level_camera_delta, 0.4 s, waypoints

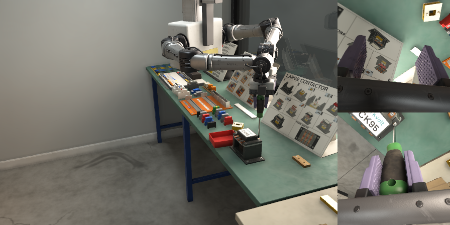R 351 499 1165, 0 100 0, 97 0 -25, 31. L 422 504 1369, -4 100 -4, -72 0 69, 75. Base. Camera 763, -3 40 92, 100 7 0

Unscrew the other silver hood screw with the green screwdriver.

R502500498499610499469 L500500500 B500500500
